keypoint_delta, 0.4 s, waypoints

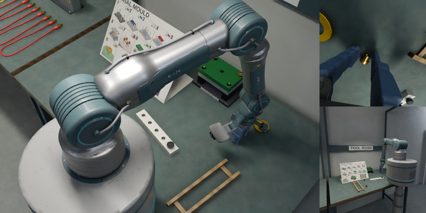R 287 1140 738, -8 100 -1, -70 -6 -71, 33. Base. Camera 1156, 0 79 62, 100 0 0

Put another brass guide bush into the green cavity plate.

R494499512503501490497499497 B500500500
